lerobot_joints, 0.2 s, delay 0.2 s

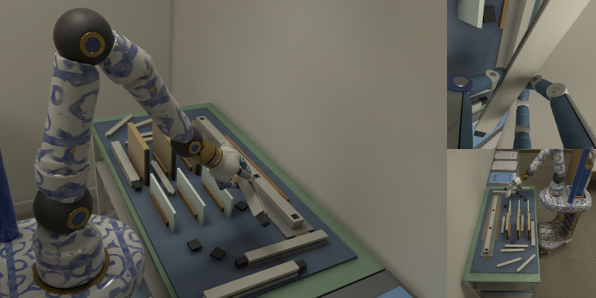R joints -22 6 -16 141 -2 -17 21, 530 50 193, 77 7 -64, 64 -23 74, 15, tips 0 -31 146, 4 6 147, -5 6 146. Torso joints 583. Base. Camera 6 -690 818, 44 74 -51, 88 -46 9
{"j1.pos": -21.5, "j2.pos": 6.3, "j3.pos": -15.6, "j4.pos": 140.8, "j5.pos": -2.2, "j6.pos": -17.1, "j7.pos": 20.7, "grip.pos": 10, "thumb_x.pos": 0.0, "thumb_y.pos": -31.1, "thumb_z.pos": 145.6, "index_x.pos": 4.3, "index_y.pos": 5.7, "index_z.pos": 146.7, "middle_x.pos": -5.3, "middle_y.pos": 5.8, "middle_z.pos": 146.3, "t1.pos": 583.5, "forward.pos": 0.0, "left.pos": 0.0, "turn_left.pos": 0.0}

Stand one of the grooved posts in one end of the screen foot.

{"j1.pos": -14.8, "j2.pos": 14.6, "j3.pos": -11.7, "j4.pos": 139.5, "j5.pos": -0.6, "j6.pos": -38.0, "j7.pos": 44.8, "grip.pos": 22, "thumb_x.pos": 0.0, "thumb_y.pos": 1.9, "thumb_z.pos": 129.3, "index_x.pos": -30.8, "index_y.pos": -17.8, "index_z.pos": 108.4, "middle_x.pos": 28.6, "middle_y.pos": -16.2, "middle_z.pos": 109.8, "t1.pos": 583.4, "forward.pos": -0.2, "left.pos": -0.2, "turn_left.pos": 0.0}
